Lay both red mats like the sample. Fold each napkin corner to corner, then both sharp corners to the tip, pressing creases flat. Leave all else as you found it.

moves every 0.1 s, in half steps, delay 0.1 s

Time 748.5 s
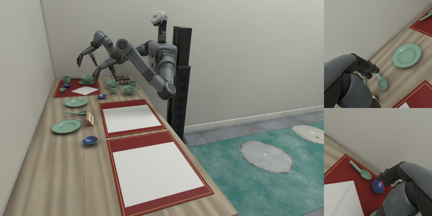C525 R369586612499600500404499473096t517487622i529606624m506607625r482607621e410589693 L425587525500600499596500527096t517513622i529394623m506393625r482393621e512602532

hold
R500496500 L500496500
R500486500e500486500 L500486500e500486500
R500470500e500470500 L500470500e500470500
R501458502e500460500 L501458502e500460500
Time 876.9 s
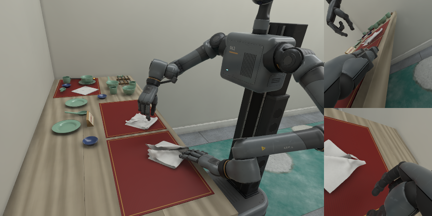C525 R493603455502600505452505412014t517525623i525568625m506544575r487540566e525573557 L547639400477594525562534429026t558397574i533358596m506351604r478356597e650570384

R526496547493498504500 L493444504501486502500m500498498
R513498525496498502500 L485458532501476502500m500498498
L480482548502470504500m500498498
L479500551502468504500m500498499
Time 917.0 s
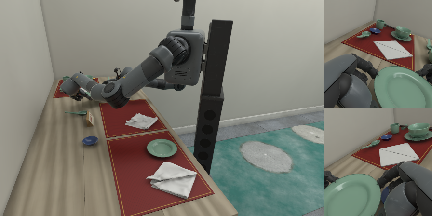C525 R408619556453567443429509570029t516515624i526577625m506544573r487540565e536605583 L390620534546568557582491443033t516487623i527420624m506456574r487459566e460574438

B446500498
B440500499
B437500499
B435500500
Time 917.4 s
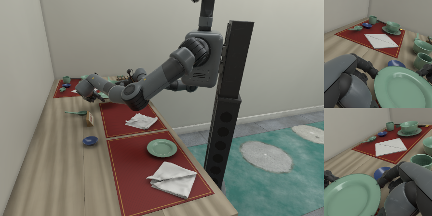C525 R431618551452567443429509570029t516515624i526577625m506544573r487540565e558605578 L413619529546568556582491443033t516487623i527420624m506456574r487459566e481574434

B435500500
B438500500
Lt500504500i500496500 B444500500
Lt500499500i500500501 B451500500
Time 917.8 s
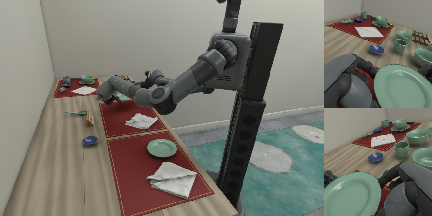C525 R458618544452567443429509570028t516515624i526577625m506544573r487540565e585605572 L440619523546568556582492443032t516487623i527421624m506456574r487459566e509574428

B460500500
Lt501498500 B471500501
Li500502500 B482500501
hold
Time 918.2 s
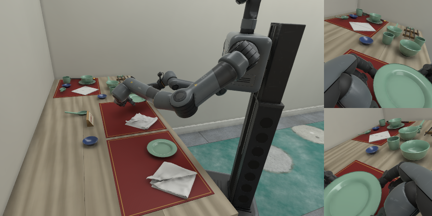C525 R476618540452567443429508570028t516515624i526577625m506544573r487540565e602605568 L458619519546569556582492443033t516488623i527420625m506456574r487459566e526574423

R496502502 L496504500
hold
hold
hold
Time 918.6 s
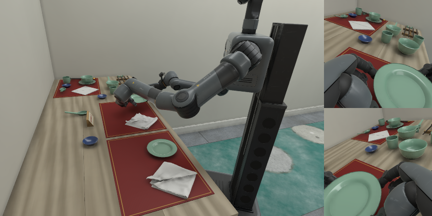C525 R477618540452567443429509570028t516515624i526577625m506544573r487540565e604605568 L459620519546569556582491443033t516488623i527420625m506456574r487459566e528574423

hold
hold
hold
R504512503 L502512504
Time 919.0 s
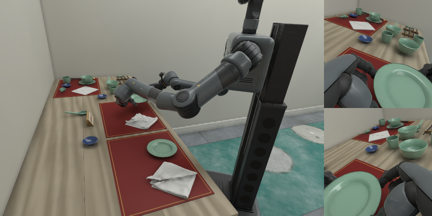C525 R477618540453567443429509570028t516515624i526577625m506544573r487540565e604605568 L459619518546569556582491444033t517488623i527420625m506456574r487459566e528574423

R507524505502500499500 L505524506498500501500
R505534506506500495500 L505534504494500505500
R502538504512500489500 L501538502488500511500
R500532500516500487500 L499532498485500514500
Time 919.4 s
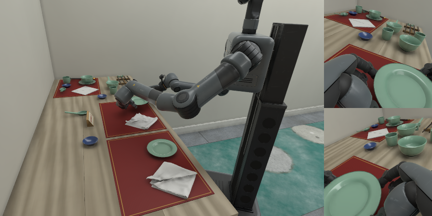C525 R478623541454569445429509570028t517515624i526577625m506544573r487540565e605605567 L460624519545570555582491444033t517488623i526421625m506456574r487459566e528576424

R502522499514500488500i500501500 L499522498486500512500
R505510504508500494500t500495500i500505500m500500501r500500501 L497510495492500506500t500504501i500496500
R509502509t500486501i501514501 L494502492t500512501i501488500
R510500511t500480500i502519500m500500501r500500501 L490500489t501515501i502483500m500500501r500500501
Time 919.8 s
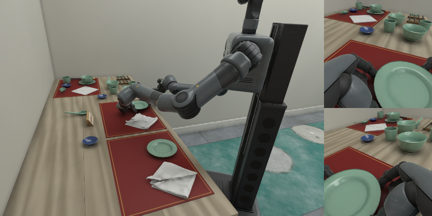C525 R478628541459577452430507571029t517515624i526578625m506544574r487540565e603605567 L459630518539578548583492444034t517488623i527420625m506456574r487459566e528576425

R510500511t501483499i502517499m500500501 L490498489t501515499i502485499
R508498512t500490499i501511498 L493498490t501511498i501491499
R507498510t500496499i500503499 L494500492t500504499i500497499
R505500504t500499500
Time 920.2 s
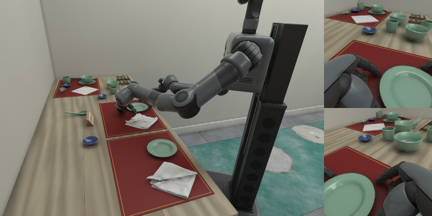C525 R480628544459577452430507571059t517495624i528598625m506543575r487540566e605605568 L457629516539579548583492444060t517505623i528402625m506456575r487459567e528575425

L499500498
Li500500501
hold
hold
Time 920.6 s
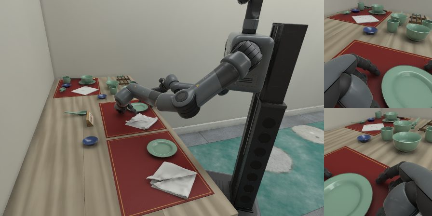C525 R481628544459577452430507571061t517494624i528598625m506544575r487540566e605605569 L456629515539578548583492444061t517506623i528401625m506456575r487459567e528575425

R500486500 L500486500i500501500
R500472500 L500470500
R500450500e487496509 L500448500
R500436500e483496511 L500434500
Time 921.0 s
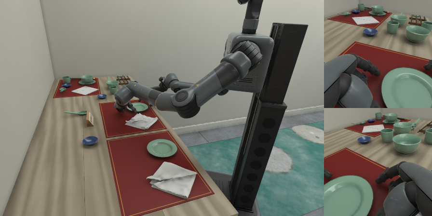C525 R480625544459577452430507571060t517494624i528598625m506544575r487540566e605605569 L456627515539578548583492444061t517506623i528402625m506456575r487459567e528574424

R500444500502500499500e484496508 L500440500
R500462500e487498505 L500460500
R500480500 L500480500
hold
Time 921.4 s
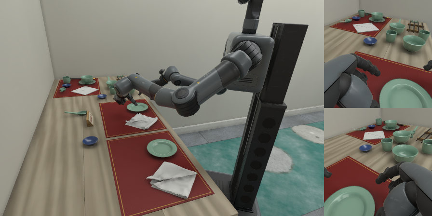C525 R481614544459578452430507571060t517494624i528598625m506544575r487540566e602604571 L456615515539579548583492445061t517506623i528402625m506456575r487459567e526571420

hold
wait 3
L501502502
hold
hold
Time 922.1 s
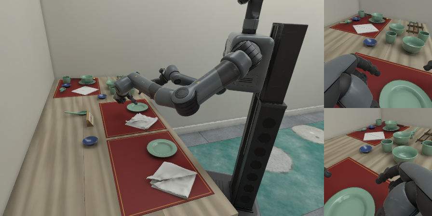C525 R481613544460578452430507571060t517494624i528598625m506544575r487540566e601604571 L456614515539578548583492444061t517506623i528402625m506456575r487459567e526571420

hold
Li500498499m500500501
Lt499508498i501489496m500496512r500500505
Lt500518494i502481491m500473534r500490528
Lt500525488i503475486m500435537r497453547
Lt500523486i503478485m500421520r494425536
